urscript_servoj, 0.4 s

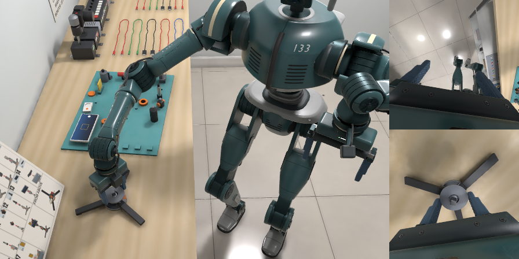R joints 58 35 -60 62 -117 86 118, 565 -308 49, 1 0 -100, -99 14 -1, 64. L joints 129 57 -107 112 -65 98 -127, 387 253 372, 0 0 -100, 0 -100 0, 110. Torso joints 394. Base. Camera 1003 269 1025, -59 -37 -71, -53 85 0
servoj([1.0047, 0.6192, -1.0422, 1.0792, -2.0496, 1.4952, 2.0681]) # right
rq_move(106) # right
servoj([2.2583, 0.9997, -1.8669, 1.9550, -1.1276, 1.7072, -2.2097]) # left
rq_move(0) # left
set_torso([0.394])
set_base([0.000, 0.000, 0.0000])

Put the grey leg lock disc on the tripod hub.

servoj([0.9929, 0.6089, -1.0471, 1.0575, -2.0558, 1.4720, 2.0607]) # right
rq_move(128) # right
set_base([0.000, 0.000, -0.0001])
